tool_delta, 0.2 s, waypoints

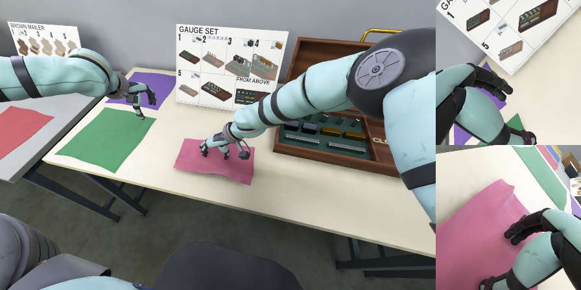R -23 501 328, -1 100 0, -98 -1 21, 60, tips 13 3 104, 18 75 105, 4 75 105. L -234 362 417, 0 100 0, -24 0 -97, 56, tips 13 -5 104, 18 -73 105, 4 -74 105. Base. Head 14 46. Camera 514, -3 80 60, 100 3 0

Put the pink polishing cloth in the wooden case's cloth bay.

R500500502500500500501i500500500m500500500 L500500500500500500501t500500500i500500500m500500500 B500500500
